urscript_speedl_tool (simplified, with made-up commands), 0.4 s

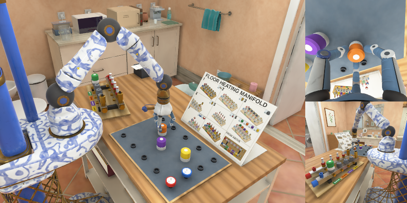R 57 745 979, 0 100 1, 34 -1 94, 45, tips 0 -29 146, 27 15 147, -27 16 146. Base. Camera 801, 1 52 85, 100 -1 0

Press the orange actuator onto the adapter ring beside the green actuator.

speedl(in_tool([0.000, 0.000, 0.000, 0.00, 0.00, 0.00]), a=5)
rq_move(212)
set_thumb([0.000, 0.032, -0.011])
set_index([-0.039, -0.021, -0.016])
set_middle([0.039, -0.023, -0.016])
set_base([0.000, 0.000, 0.000])
